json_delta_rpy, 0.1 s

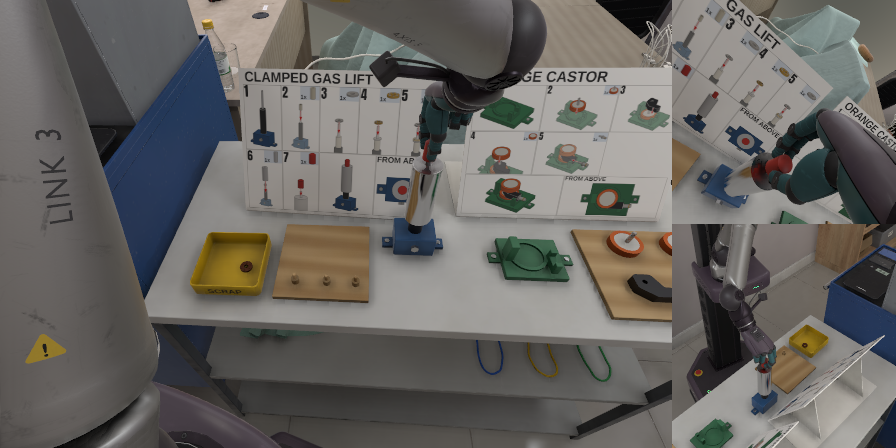R 590 -118 248, 2 1 -100, 96 28 2, 13, tips 15 32 124, 24 59 125, 8 60 125, -10 43 56, -22 42 51. Camera 111 -148 594, 61 25 -75, 34 -94 -3

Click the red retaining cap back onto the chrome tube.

{"arm": {"position": {"x": 0.0, "y": 0.0, "z": -3.8}, "grip": 0.00}}
